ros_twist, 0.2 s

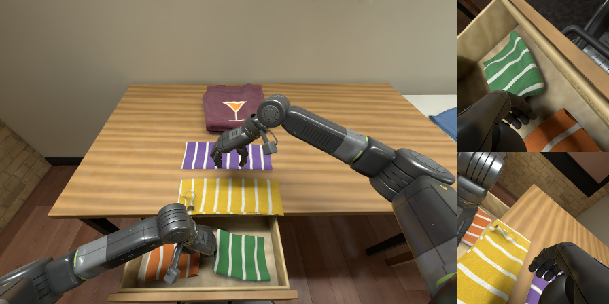R 470 -5 904, 1 -1 -100, 1 100 -1, 53, tips 15 12 125, 21 80 126, 4 81 126, -12 81 122, -27 83 110. L 257 107 714, 1 39 -92, 0 92 39, 54, tips 15 -13 124, 21 -81 125, 4 -81 125, -12 -82 122, -28 -83 109. Base. Head 0 46. Camera 111 2 1375, 65 0 -76, 0 -100 0

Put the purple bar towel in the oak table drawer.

right_twist: {linear: {x: 0.063, y: 0.008, z: -0.007}, angular: {x: 0.00, y: 0.00, z: 0.00}}
right_gripper: {position: 0.054}
right_thumb: {thumb_x: 0.000, thumb_y: 0.000, thumb_z: 0.000}
right_index: {index_x: 0.000, index_y: 0.000, index_z: 0.000}
right_middle: {middle_x: 0.000, middle_y: 0.000, middle_z: 0.000}
right_ring: {ring_x: 0.000, ring_y: 0.000, ring_z: 0.000}
right_little: {little_x: 0.000, little_y: 0.000, little_z: 0.000}
left_twist: {linear: {x: 0.000, y: -0.013, z: 0.011}, angular: {x: 0.00, y: 0.00, z: 0.00}}
left_gripper: {position: 0.054}
left_thumb: {thumb_x: 0.000, thumb_y: 0.000, thumb_z: 0.000}
left_index: {index_x: 0.000, index_y: 0.000, index_z: 0.000}
left_middle: {middle_x: 0.000, middle_y: 0.006, middle_z: 0.000}
left_ring: {ring_x: 0.000, ring_y: 0.000, ring_z: 0.000}
left_little: {little_x: 0.000, little_y: 0.000, little_z: 0.000}
cmd_vel: {linear: {x: 0.000, y: 0.000}, angular: {z: 0.00}}
head: {pan: 0.00, tilt: 0.00}
